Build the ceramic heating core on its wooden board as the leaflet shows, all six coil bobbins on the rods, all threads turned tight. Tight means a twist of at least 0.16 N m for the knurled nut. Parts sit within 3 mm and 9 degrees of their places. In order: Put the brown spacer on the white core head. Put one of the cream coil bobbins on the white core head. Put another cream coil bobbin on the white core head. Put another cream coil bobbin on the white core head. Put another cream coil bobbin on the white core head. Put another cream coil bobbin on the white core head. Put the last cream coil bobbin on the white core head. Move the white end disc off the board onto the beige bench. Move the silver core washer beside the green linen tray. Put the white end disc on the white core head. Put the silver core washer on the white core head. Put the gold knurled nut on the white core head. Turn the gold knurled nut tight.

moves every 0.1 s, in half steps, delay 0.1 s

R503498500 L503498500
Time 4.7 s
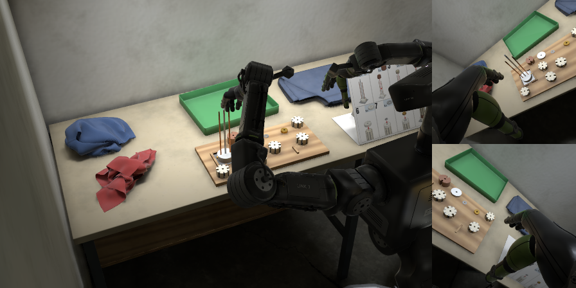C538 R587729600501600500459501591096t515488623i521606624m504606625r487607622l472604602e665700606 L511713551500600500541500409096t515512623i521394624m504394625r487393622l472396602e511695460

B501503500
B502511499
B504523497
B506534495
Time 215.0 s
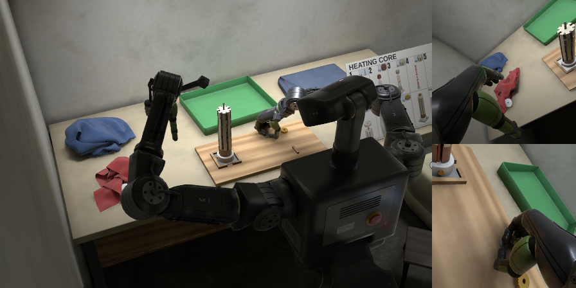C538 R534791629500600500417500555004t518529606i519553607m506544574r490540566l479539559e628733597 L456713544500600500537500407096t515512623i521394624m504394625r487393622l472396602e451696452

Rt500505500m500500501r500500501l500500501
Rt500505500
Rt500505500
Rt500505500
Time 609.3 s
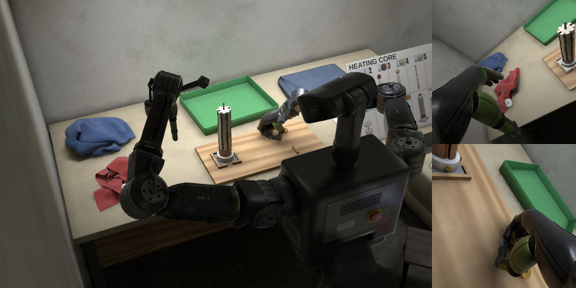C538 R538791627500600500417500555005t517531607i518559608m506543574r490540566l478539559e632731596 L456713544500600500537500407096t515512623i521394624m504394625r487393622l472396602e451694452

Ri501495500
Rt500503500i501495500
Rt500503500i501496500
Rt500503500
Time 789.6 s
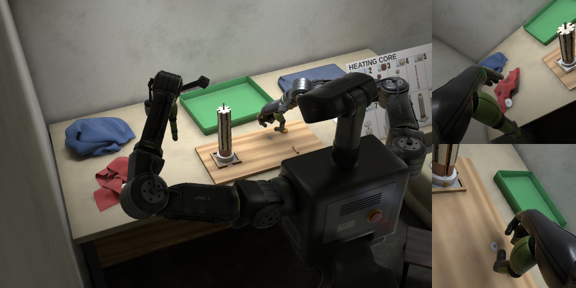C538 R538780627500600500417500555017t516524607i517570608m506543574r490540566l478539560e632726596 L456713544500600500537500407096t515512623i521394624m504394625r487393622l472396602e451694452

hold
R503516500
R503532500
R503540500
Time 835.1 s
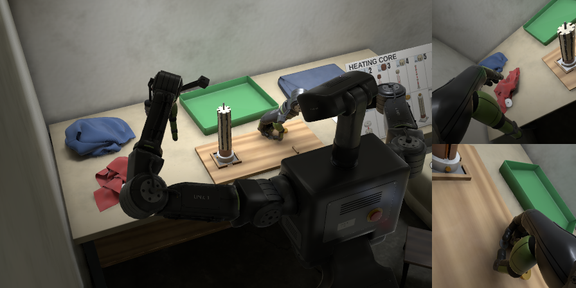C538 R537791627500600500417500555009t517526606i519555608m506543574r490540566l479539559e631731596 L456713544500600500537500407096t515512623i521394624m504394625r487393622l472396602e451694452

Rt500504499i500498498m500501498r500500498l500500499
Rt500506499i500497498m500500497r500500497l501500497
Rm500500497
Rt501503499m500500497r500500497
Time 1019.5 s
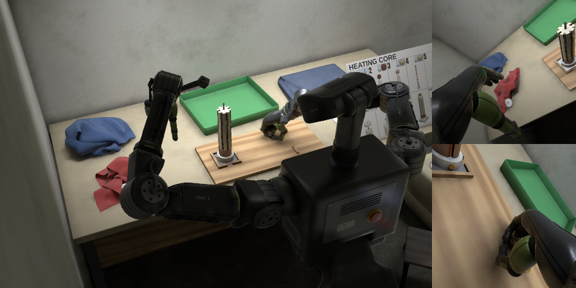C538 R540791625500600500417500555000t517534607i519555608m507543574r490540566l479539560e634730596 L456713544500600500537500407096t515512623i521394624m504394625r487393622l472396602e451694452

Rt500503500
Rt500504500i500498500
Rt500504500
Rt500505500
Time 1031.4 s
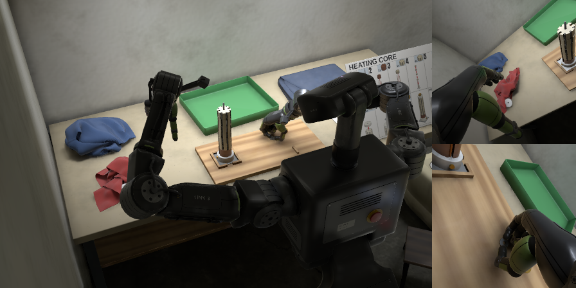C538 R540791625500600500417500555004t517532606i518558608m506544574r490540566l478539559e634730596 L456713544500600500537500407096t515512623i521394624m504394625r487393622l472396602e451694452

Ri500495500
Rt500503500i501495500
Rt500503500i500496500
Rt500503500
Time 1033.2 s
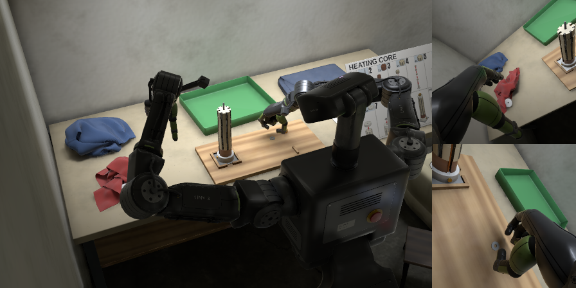C538 R540781625500600500417500555017t517525607i517570608m506544574r490540566l479539560e634725596 L456713543500600500537500407096t515512623i521394624m504394625r487393622l472396602e451694452

hold
hold
R503516500
R503532500
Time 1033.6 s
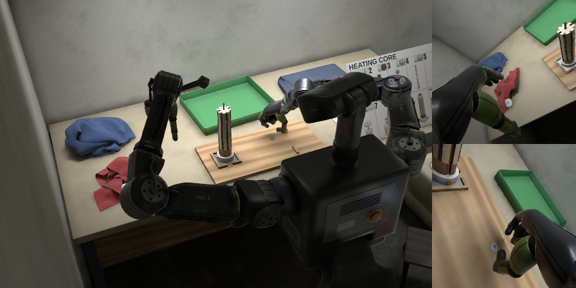C538 R540781625500600500417500555018t517524607i517570608m506544574r490540566l479539560e634724596 L456713544500600500537500407096t515512623i521394624m504394625r487393622l472396602e451694452

R503540500
R501538498
R501530498
R503518500
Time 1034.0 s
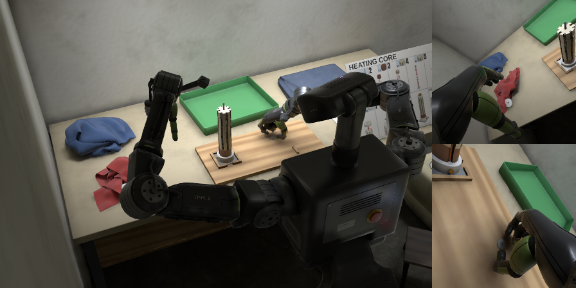C538 R540790625500600500417500555018t517524607i517570608m506544574r490540566l479539560e634730596 L456713544500600500537500407096t515512623i521394624m504394625r487393622l472396602e451694452

R503506500
R503500500
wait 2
Rt500505500i500495500
hold
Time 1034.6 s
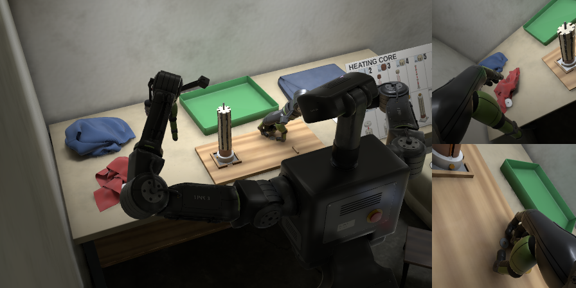C538 R540791626500600500417500555018t517524607i517570608m506544574r490540566l479539560e634730596 L456713544500600500537500407096t515512623i521394624m504394625r487393622l472396602e451694452

Rt501505500
Ri501495500
Ri501495500
Rt500501500i501495500
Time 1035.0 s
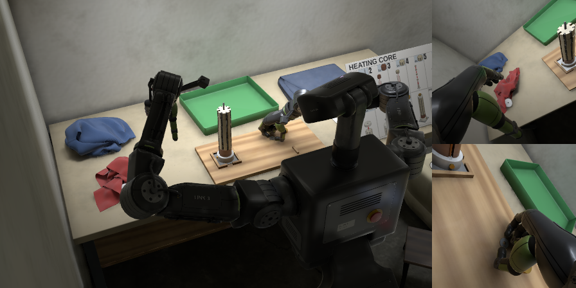C538 R540791625500600500417500555010t518530607i518564608m506544574r490540566l479539560e634730596 L456713544500600500537500407096t515512623i521394624m504394625r487393622l472396602e451694452

Rt500502500i501495500
Rt500503500i500495500
Rt500504500i500495500
Rt500504500i500495500
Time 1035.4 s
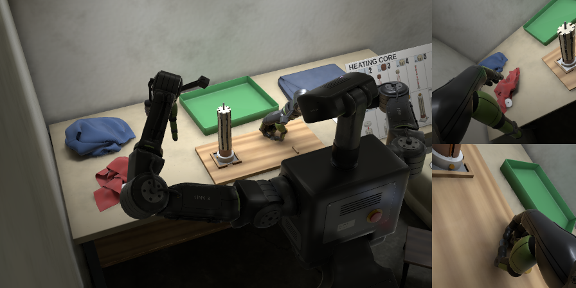C538 R540791626500600500417500555005t518531607i519559608m506544574r490540566l479539560e634730596 L456713544500600500537500407096t515512623i521394624m504394625r487393622l472396602e451694452

Rt500504500i501495500
Ri501495500
Rt500503500
Rt500503500
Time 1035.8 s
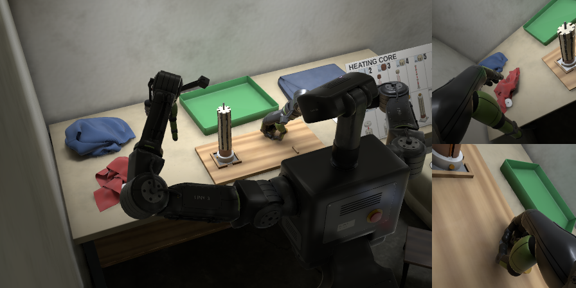C538 R540791626500600500417500555000t518536607i519553608m506544574r490540566l479539560e634730596 L456713544500600500537500407096t515512623i521394624m504394625r487393622l472396602e451694452

Rt500503500
Rt500504500
Rt500505500
Rt500502499i500498499
Rt500504497i500495497m500500497r500500497l500500498
hold
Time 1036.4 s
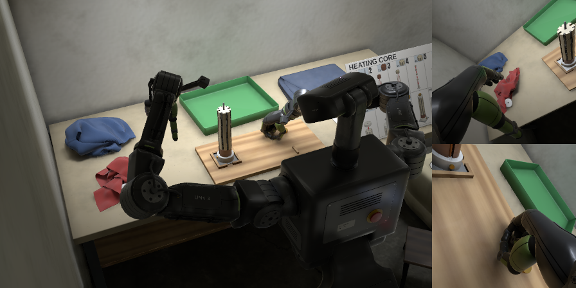C538 R540791625500600500417500555000t517540607i519552608m506544574r490540566l479539560e634730596 L456713543500600500537500407096t515512623i521394624m504394625r487393622l472396602e451694452

Rm500500497r500500497l501500497
Rm500500497r500500497l501501497
Rm500500497r500500497
Rm500500497r500500497l500500498
Rm500500497r500500497l500500498
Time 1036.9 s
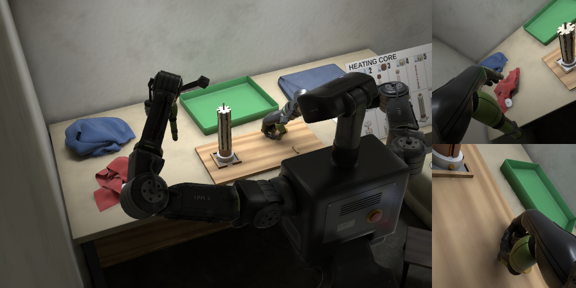C538 R540791626500600500417500555000t517540606i519551607m507544568r490540561l479540555e634730596 L456713544500600500537500407096t515512623i521394624m504394625r487393622l472396602e451694452

R501496498i501497498
R501486498t501499499i500502499m500499500r500501500l500501500
R503472500t500491500i498512500m500499504r500500502l501499502
R503462500t499485501i497519501m500498505r499501505l500499505e501478498
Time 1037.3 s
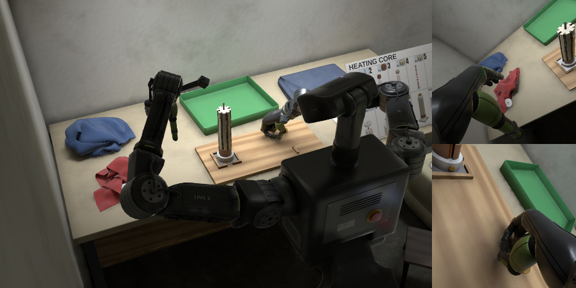C538 R539790625500600500417500555000t518539606i519552607m507544567r491540559l479540554e634730596 L456713544500600500537500407096t515512623i521394624m504394625r487393622l472396602e451694452

R503460500t499488500l500499505e500476500
R502464497t500491501i499509500m500500502r500500504e500482500
R504468498t500496500m500501503r500500502e500486500
R503482500r500500502e501488498
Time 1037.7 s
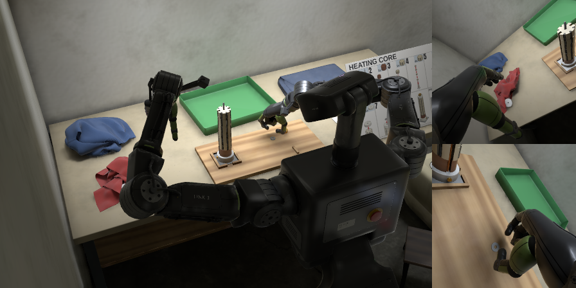C538 R540781625500600500417500555016t517525607i517570608m507542572r490540565l478539559e634725596 L456713544501600500537500407096t515512623i521394624m504394625r487393622l472396602e451694452

Rr500500501e497498500
R502498497
hold
R504506498
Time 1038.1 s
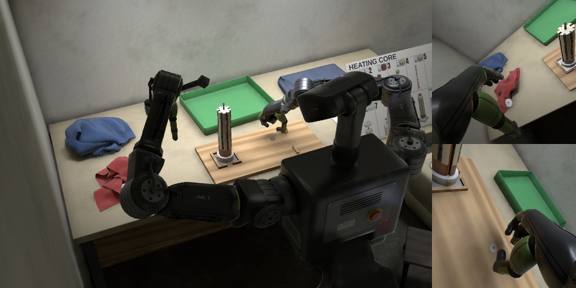C538 R540781625500600500417500555018t517524607i517570608m507543574r490540566l478539559e634725596 L456713543500600500537500407096t515512623i521394624m504394625r487393622l472396602e451694452

R503514500
R504528498
R504538498
R506538499
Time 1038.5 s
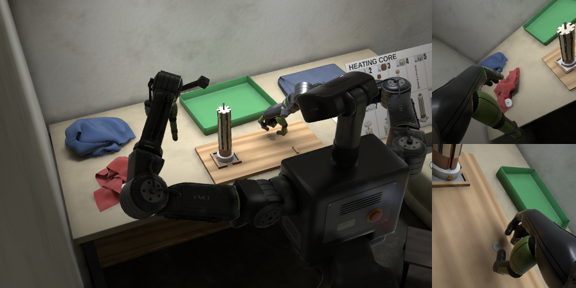C538 R540785625500600500417500555018t517524607i517570608m507543574r490540566l478539559e634726596 L456713543500600500537500407096t515512623i521394624m504394625r487393622l472396602e451694452

R503528500
R503518500
hold
hold
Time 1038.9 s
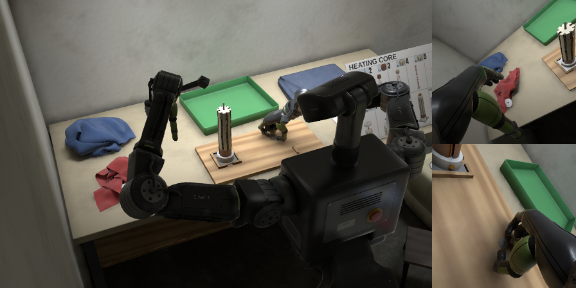C538 R540791625500600500417500555018t517524607i517570608m507543574r490540566l478539559e634730596 L456713544500600500537500407096t515512623i521394624m504394625r487393622l472396602e451694452

hold
hold
Rt501505500i501495500
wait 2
Ri500495500
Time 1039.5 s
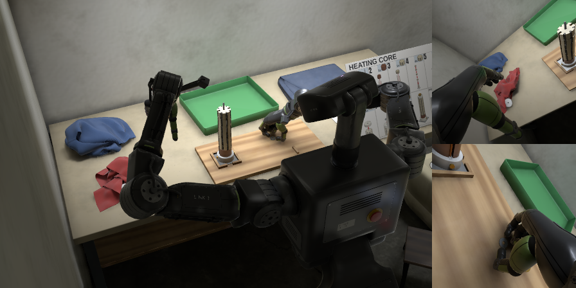C538 R540791625500600500417500555011t518528607i518565608m507543574r490540566l478539559e634730596 L456713544500600500537500407096t515512623i521394624m504394625r487393622l472396602e451694452

Rt500501500i500495500
Rt500502500i500495500
Rt500503500i501495500
Rt500504500i501495500
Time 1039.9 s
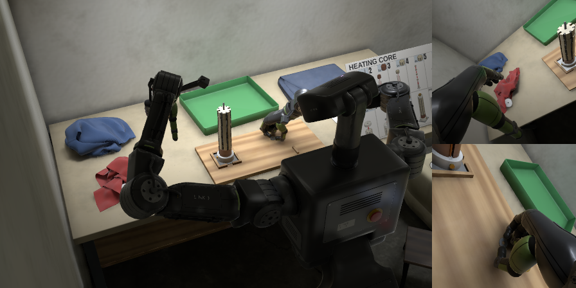C538 R540791625500600500417500555006t518530607i518560608m507543574r490540566l478539559e634730596 L456713544500600500537500407096t515512623i521394624m504394625r487393622l472396602e451694452

Rt500504500i501495500
Rt500504500i500495500
Rt500503500i500495500
Rt500503500i500496500
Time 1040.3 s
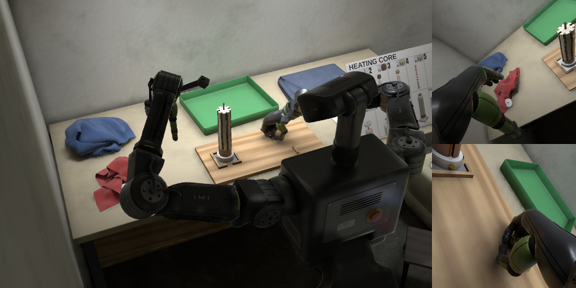C538 R540791625500600500417500555000t518535607i519554608m507543574r490540566l478539559e634730596 L456713544500600500537500407096t515512623i521394624m504394625r487393622l472396602e451694452

Rt500503500
Rt500504500
Rt500504500
Rt500505500
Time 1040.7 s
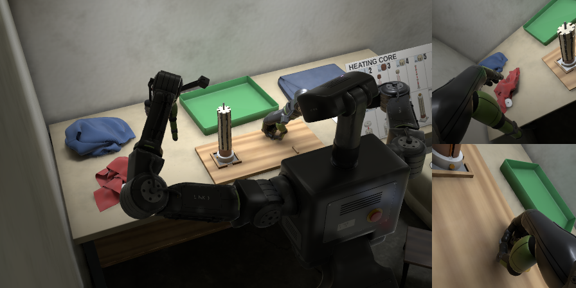C538 R540791625500600500417500555000t518538607i519552608m507543574r490540566l478539559e634730596 L456713544500600500537500407096t515512623i521394624m504394625r487393622l472396602e451694452

Rt500501499i500499499
Rt500502498i501497498m500500498r500500498l500500499
Rt500502498m500500497r500500497l501500498
R501496498r500500498
R501486498t500498500i499503500m500500499
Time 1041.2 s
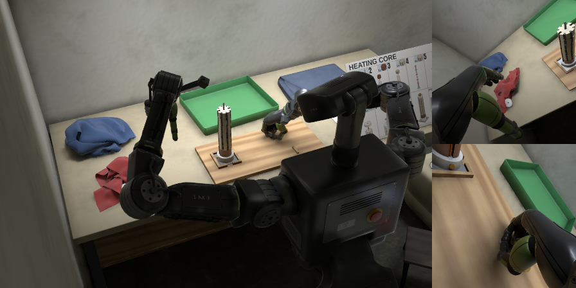C538 R540791625500600500417500555000t518540606i520551608m507543572r490540564l479539558e634730596 L456713544500600500537500407096t515512623i521394624m504394625r487393622l472396602e451694452

R503472500t499490500i498512500m500500502r500500501l500500501
R503464500t499486500i498517500r500500502l500500502
R501462498t500487500i498516500e500476500 Le502500501
R502464497t500492500i499509500m499501501
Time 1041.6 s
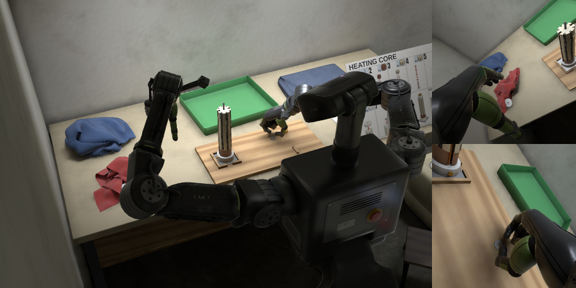C538 R540785625500600500417500555013t517527606i518567608m507543573r490540565l479539559e635726596 L456713544500600500537500407096t515512623i521394624m504394625r487393622l472396602e451694452

R504468498r500500501
R503480500
hold
hold
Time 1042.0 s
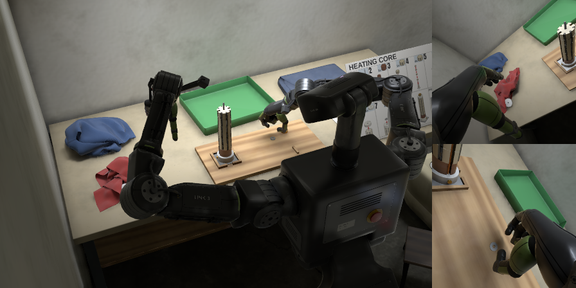C538 R540780625500600500417500555018t517524606i517570608m506544574r490540566l479539559e635724596 L456713543500600500537500407096t515512623i521394624m504394625r487393622l472396602e451694452

R501514498
R501532498
R501540498
R503538500
